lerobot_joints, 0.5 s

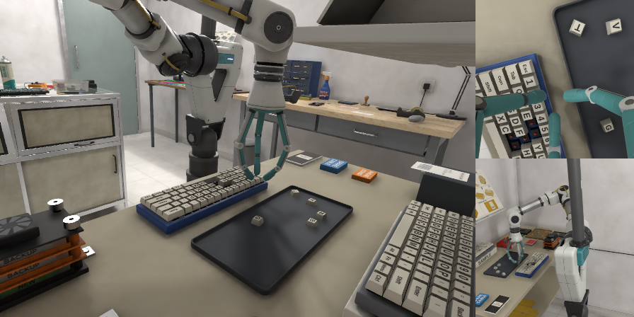R joints -37 124 36 110 -71 72 -95, 466 -276 64, -1 0 -100, 69 -72 0, 25, tips 0 -19 200, 16 10 199, -16 9 199. Torso joints 282. Base. Camera 802 -766 300, -60 73 -33, 76 65 7
{"j1.pos": -37.1, "j2.pos": 123.7, "j3.pos": 35.9, "j4.pos": 110.4, "j5.pos": -70.6, "j6.pos": 71.9, "j7.pos": -94.6, "grip.pos": 14, "thumb_x.pos": 0.0, "thumb_y.pos": -18.8, "thumb_z.pos": 199.7, "index_x.pos": 16.4, "index_y.pos": 9.6, "index_z.pos": 199.3, "middle_x.pos": -16.4, "middle_y.pos": 9.3, "middle_z.pos": 199.4, "t1.pos": 281.5, "forward.pos": 0.0, "left.pos": 0.0, "turn_left.pos": 0.0}

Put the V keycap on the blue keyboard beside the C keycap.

{"j1.pos": -49.4, "j2.pos": 139.1, "j3.pos": 41.2, "j4.pos": 94.1, "j5.pos": -64.0, "j6.pos": 66.4, "j7.pos": -97.4, "grip.pos": 15, "thumb_x.pos": 0.0, "thumb_y.pos": -18.4, "thumb_z.pos": 199.7, "index_x.pos": 15.9, "index_y.pos": 9.5, "index_z.pos": 199.4, "middle_x.pos": -16.0, "middle_y.pos": 9.2, "middle_z.pos": 199.6, "t1.pos": 281.7, "forward.pos": -0.1, "left.pos": -0.3, "turn_left.pos": 0.0}
